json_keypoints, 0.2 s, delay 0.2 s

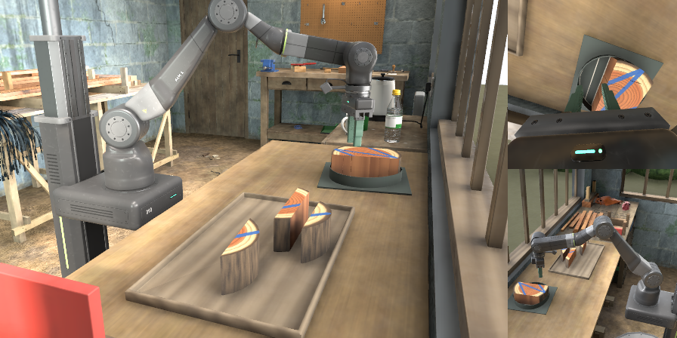R 696 166 130, 0 0 -100, -49 87 0, 35. Base. Camera 861 -1008 402, -35 89 -29, 93 37 0
{"arm": {"points": [695.9, 165.4, 250.4, 709.1, 142.0, 130.2, 682.1, 189.7, 130.5]}, "base": [0.0, 0.0, 0.000]}

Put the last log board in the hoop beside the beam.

{"arm": {"points": [680.2, 60.9, 250.0, 699.9, 42.4, 129.9, 659.9, 80.0, 130.1]}}
